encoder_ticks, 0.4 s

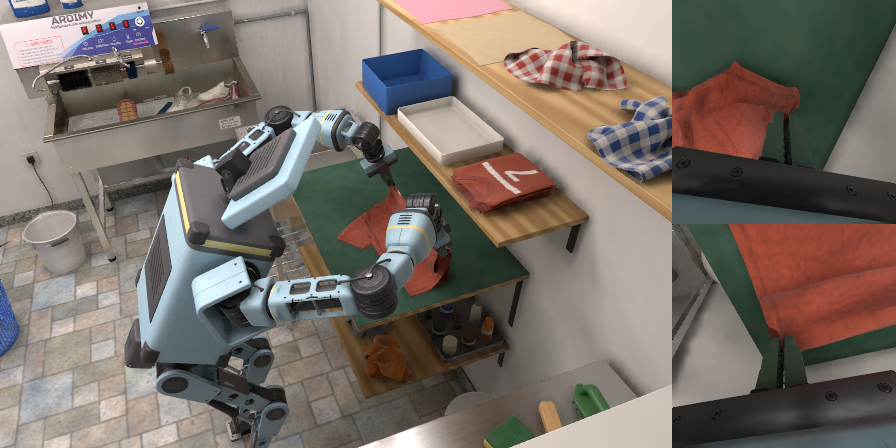R joints 135 32 -96 83 87 -77 50, 656 -180 1005, 37 5 -93, -3 100 4, 4. L joints 137 35 -100 85 -93 77 -39, 652 203 1004, 38 -1 -92, 93 0 38, 4. Torso joints 369. Base. Camera 45 -1213 2092, 21 74 -64, 95 -32 -5
3583,2416,951,2987,3040,1170,2616,4,3609,2442,911,3014,993,2921,1604,4,369,0,0,2048

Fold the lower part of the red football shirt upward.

3538,2384,943,2918,2996,1229,2588,6,3573,2410,886,2943,962,2852,1578,6,368,0,0,2048
